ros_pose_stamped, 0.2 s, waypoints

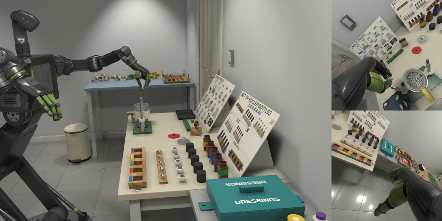R 364 -425 313, -1 0 -100, 100 0 -1, 96, tips 15 -12 123, 21 106 124, 4 106 125, -13 107 122, -28 104 102. L 502 382 251, -1 0 -100, -99 -13 1, 6, tips 15 -35 124, 24 -57 126, 6 -57 125, -10 -42 56, -22 -42 51. Base. Camera 965 -1310 597, -18 94 -28, 98 18 -3
right_pose: {position: {x: 0.3639, y: -0.4251, z: 0.3127}, orientation: {x: -0.707, y: -0.707, z: 0.002, w: 0.004}}
right_gripper: {position: 0.0960}
right_thumb: {thumb_x: 0.0150, thumb_y: -0.0120, thumb_z: 0.1231}
right_index: {index_x: 0.0211, index_y: 0.1057, index_z: 0.1242}
right_middle: {middle_x: 0.0040, middle_y: 0.1063, middle_z: 0.1253}
right_ring: {ring_x: -0.0125, ring_y: 0.1067, ring_z: 0.1216}
right_little: {little_x: -0.0281, little_y: 0.1044, little_z: 0.1022}
left_pose: {position: {x: 0.5018, y: 0.3822, z: 0.2505}, orientation: {x: 0.750, y: -0.661, z: -0.003, w: 0.005}}
left_gripper: {position: 0.0064}
left_thumb: {thumb_x: 0.0148, thumb_y: -0.0354, thumb_z: 0.1241}
left_index: {index_x: 0.0235, index_y: -0.0566, index_z: 0.1259}
left_middle: {middle_x: 0.0062, middle_y: -0.0572, middle_z: 0.1255}
left_ring: {ring_x: -0.0100, ring_y: -0.0422, ring_z: 0.0562}
left_little: {little_x: -0.0216, little_y: -0.0417, little_z: 0.0507}
base: {forward: 0.0000, left: 0.0000, turn_left: 0.000}

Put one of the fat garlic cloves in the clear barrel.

right_pose: {position: {x: 0.3647, y: -0.4257, z: 0.3124}, orientation: {x: -0.707, y: -0.707, z: 0.001, w: 0.003}}
right_thumb: {thumb_x: 0.0149, thumb_y: -0.0120, thumb_z: 0.1231}
left_pose: {position: {x: 0.5209, y: 0.3406, z: 0.2284}, orientation: {x: 0.807, y: -0.591, z: -0.004, w: 0.006}}
left_gripper: {position: 0.0000}
left_thumb: {thumb_x: 0.0160, thumb_y: -0.0458, thumb_z: 0.1207}
left_index: {index_x: 0.0226, index_y: -0.0510, index_z: 0.1238}
left_middle: {middle_x: 0.0058, middle_y: -0.0526, middle_z: 0.1234}
left_ring: {ring_x: -0.0105, ring_y: -0.0417, ring_z: 0.0563}
left_little: {little_x: -0.0210, little_y: -0.0413, little_z: 0.0511}
